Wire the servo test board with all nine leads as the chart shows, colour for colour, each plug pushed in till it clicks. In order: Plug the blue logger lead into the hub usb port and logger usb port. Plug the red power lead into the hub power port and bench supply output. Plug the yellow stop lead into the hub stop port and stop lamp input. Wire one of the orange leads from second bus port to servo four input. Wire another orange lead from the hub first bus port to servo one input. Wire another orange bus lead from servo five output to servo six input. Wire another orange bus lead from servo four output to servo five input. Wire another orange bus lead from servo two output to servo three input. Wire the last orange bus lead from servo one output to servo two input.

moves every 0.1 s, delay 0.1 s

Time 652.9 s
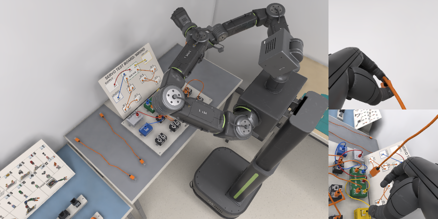C557 R540740485488599494403487478022t512516605i513564606m505537562r492533555l482533550e638690515 L514663479472552581543582463002t513471604i513451605m505462552r491465547l482465543e503668366

R493502517487520498500
R493503516487520498500
R493504514487521497500
R493506509487521497500e494500500
R493508503487521497500e493500500
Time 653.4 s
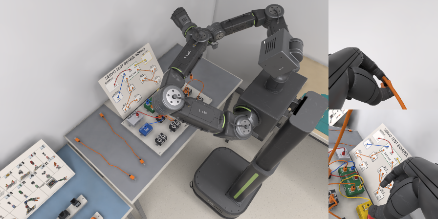C557 R537742491488597479401490509022t512516605i513564606m505537562r492533555l482533550e638692515 L514663479472552581543582463002t513471604i513451605m505462552r491465547l482465543e503668366

R493510497487520498500e492501500
R493511493487519498500e490502500 Lt503487495r500499500
R494510492489517498500
R495508493492513499500
R497505495495508499500
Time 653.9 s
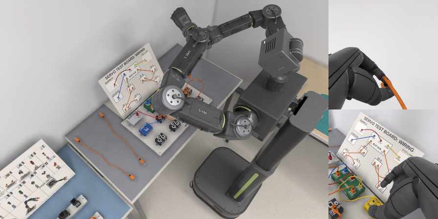C557 R533746491484592465407497537022t512516605i513564606m505537562r492533555l482533550e635692515 L514663479472552581543582463002t514471604i513451605m505462552r491464547l482465543e503668366

hold
R500500499499502500500
hold
hold
hold
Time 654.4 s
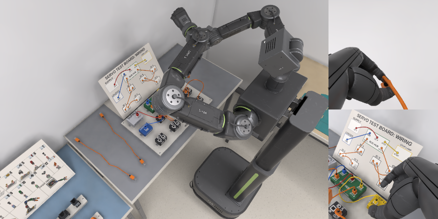C557 R532747490482591462410500544022t512516605i513564606m505537562r492533555l482533550e633693515 L514663479472552581543582463002t514471604i513451605m505462552r491464547l482465543e503668366

hold
hold
hold
Lt500487496
hold
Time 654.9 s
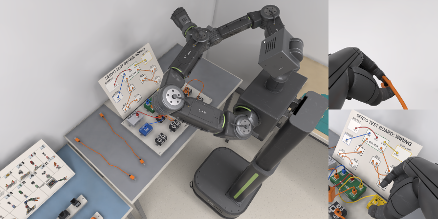C557 R532747490482591462410500544022t512516605i513564606m505537562r492533555l482533550e633693515 L513663479472552581543582463002t514471604i513451605m505462552r491464547l482465543e503668366

hold
hold
hold
hold
hold
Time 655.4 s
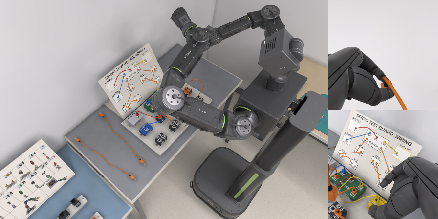C557 R532747490482591463410500544022t512516605i513564606m505537562r492533555l482533550e633693515 L514663479472552581543582463002t513471604i513451605m505462552r491464547l482465543e503668366

hold
hold
hold
hold
hold
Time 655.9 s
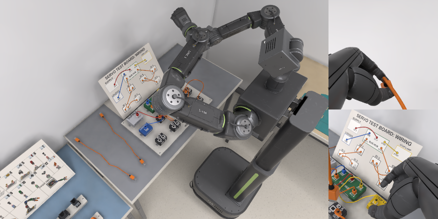C557 R532747490482591463410500544022t512516605i513564606m505537562r492533555l482533550e633693515 L514663479472552581543582463002t513471604i513451605m505462552r491464547l482465543e503668366

hold
Lt502486495
hold
hold
hold
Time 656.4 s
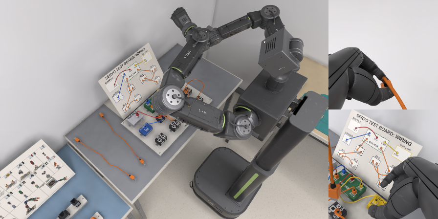C557 R532747490482591463410500544022t512516605i513564606m505537562r492533555l482533550e633693515 L514663479472552581543582463002t513471604i513451605m505462552r491464547l482465543e503668366

hold
hold
hold
hold
hold
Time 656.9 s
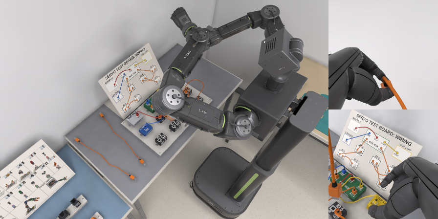C557 R532747490482591463410500544022t512516605i513564606m505537562r492533555l482533550e633693515 L514663479472552581543582463002t513471604i513451605m505462552r491464547l482465543e503668366

hold
hold
hold
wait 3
R500500495500497499500t500502500i500498500
R499501490500494499500t500505499i500495499
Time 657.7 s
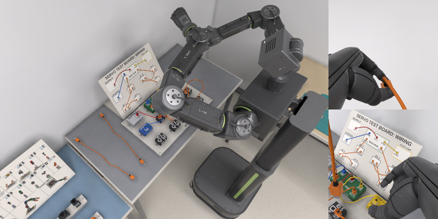C557 R532747490482591462410500544022t512516605i513564606m505537562r492533555l482533550e633693515 L514663479472552581543582463002t513471604i513451605m505462552r491464547l482465543e503668366

R496502482501489498500t500501500i500498500
R494503475501485497500
R493503470502484497500
R493503469501486498500
R494502471501491499500
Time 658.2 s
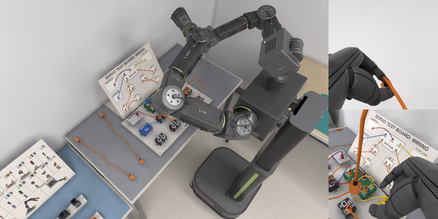C557 R530748482491592462404503528019t512517604i513562606m505537562r492533555l482533550e629693514 L513663479472552581543582463002t513471604i513451605m505462552r491464547l482465543e503668366

R495501474e483496496
R497500479
R498499484
hold
hold
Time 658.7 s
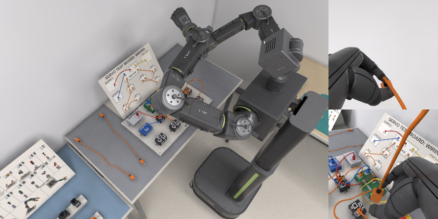C557 R528749473494592462403503523020t512517604i513562606m505537562r492533555l482533550e622692513 L513663479472552581543582463002t513471604i513451605m505462552r491464547l482465543e503668366

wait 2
Rt500502500i500497500
Rt500505500i500494500
hold
Rt500505500i500494500
Rt500504500i500494500
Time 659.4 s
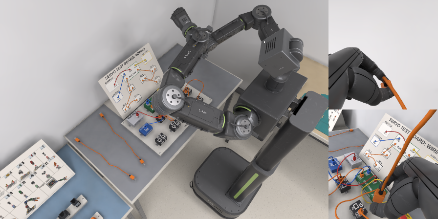C557 R528749473494592461403503523014t512521605i513557606m505537562r492533555l482533550e622692513 L513663479472552581543582463002t513471604i513451605m505462552r491464547l482465543e503668366

Rt500504500i500494500
Rt500504500i500494500
Rt500505500i501494500
Rt500505500i501493500
Rt501503499i501495498
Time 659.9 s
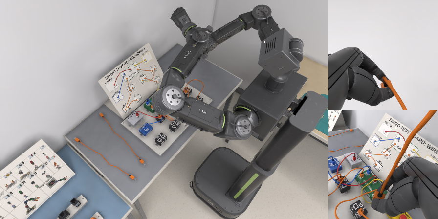C557 R528749473494592461403503523005t512526605i513550606m505537562r492533555l482533550e622692513 L513663479472552581543582463002t513471604i513451605m505462552r491464547l482465543e503668366

Rt501508497i501490496m500500499r500501499l500500498
Rt501514495i502487494m500500497r500500497
Rt501515495
Rt501515495i502487495m500500497r500500498l501500498
Rt502515495m500500497r500500498
